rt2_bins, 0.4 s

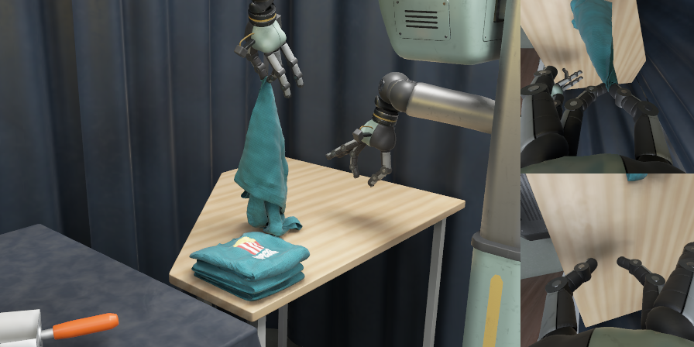R 359 -231 882, 25 8 -97, 97 -5 24, 29, tips 0 -24 145, 23 103 129, 0 22 146, -23 102 129. L 507 -21 1142, 25 -42 -87, 97 5 26, 0, tips 0 11 146, 23 -78 145, 0 -6 148, -23 -77 146. Base. Camera -459 1121 1353, 62 -73 -29, -76 -65 1

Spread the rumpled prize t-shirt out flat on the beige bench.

0 128 128 128 128 128 128 198 128 128 128 128 128 128 128 128 128 128 128 128 128 128 128 128 128 128 255 128 128 128 128 128 128 128 128 128 128 128 128 128 128 128
